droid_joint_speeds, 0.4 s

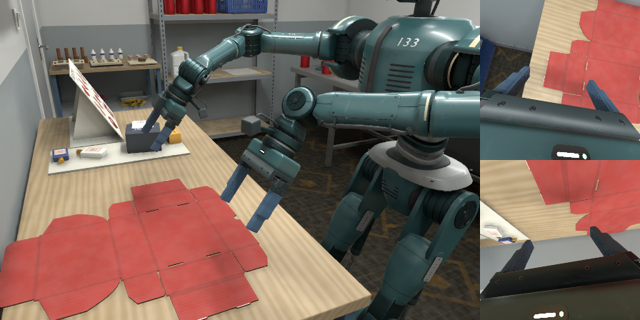R joints 93 41 -103 81 -116 56 -131, 659 -254 166, 59 -6 -81, -2 100 -8, 110. L joints 91 43 -98 101 -126 69 -114, 588 192 174, 59 5 -80, 0 -100 -6, 110. Torso joints 423. Base. Camera 816 717 517, -36 -84 -40, -92 40 1

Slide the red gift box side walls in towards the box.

[-0.27, -0.32, -0.01, -0.63, 0.03, -0.30, -0.19, 0.46, -0.14, -0.37, 0.02, -0.87, 0.10, -0.35, -0.38, 0.45, 0.000, 0.000, 0.000, 0.000]
